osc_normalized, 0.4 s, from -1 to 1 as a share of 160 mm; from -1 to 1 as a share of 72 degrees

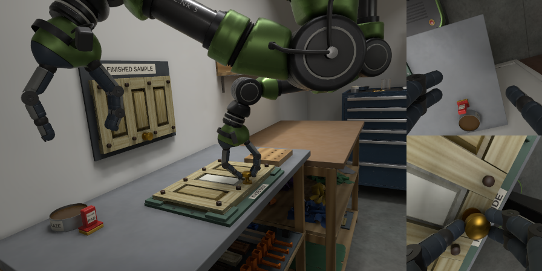R 342 -11 51, -20 -12 -97, -83 -50 24, 23, tips 0 -19 145, 12 21 146, -12 22 146. L 390 440 272, 0 0 -100, 36 93 0, 74, tips 0 46 146, 12 -45 147, -12 -45 146. Base. Camera 3 678 320, 56 -81 -19, -83 -55 -9

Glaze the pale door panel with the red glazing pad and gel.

[-0.008, -0.009, -0.008, -0.001, 0.001, -0.211, 0.90, 0.000, 0.031, -0.017, 0.000, -0.029, -0.008, 0.000, -0.026, -0.007, 0.000, 0.000, 0.000, 0.000, 0.000, 0.000, -0.18, 0.000, 0.000, 0.000, 0.000, 0.000, 0.000, 0.000, 0.000, 0.000, 0.000, 0.000, 0.000]
